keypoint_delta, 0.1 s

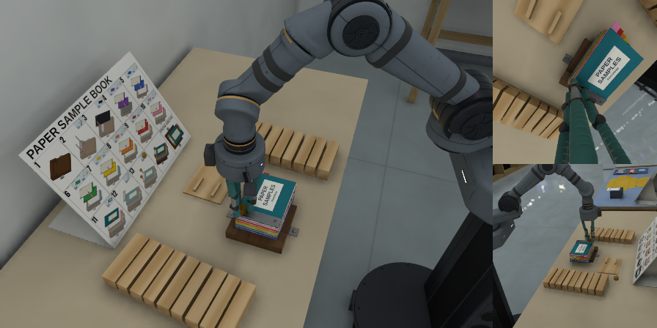R -15 739 585, 0 100 1, 57 -1 82, 23. Base. Camera 832, 0 72 70, 100 0 0

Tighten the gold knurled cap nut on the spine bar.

R501500499493500522503500483 B500500500
